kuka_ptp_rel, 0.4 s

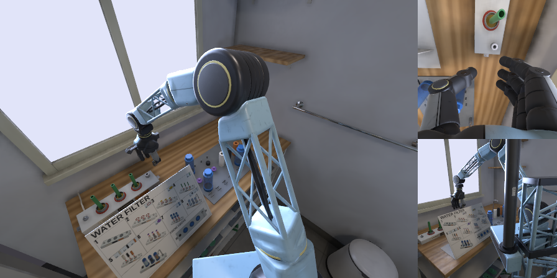R joints -21 31 23 97 -15 47 8, 631 443 1017, 11 10 -99, 74 66 15, 45, tips 0 -35 176, 30 33 178, 0 33 178, -30 33 179. Torso joints 476. Base. Camera 25 195 1637, 76 -8 -64, -10 -99 0

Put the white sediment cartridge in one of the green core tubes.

PTP_REL {A1 9.43, A2 -2.48, A3 0.30, A4 2.73, A5 2.64, A6 0.07, A7 -9.86}
GRIP(45.5)
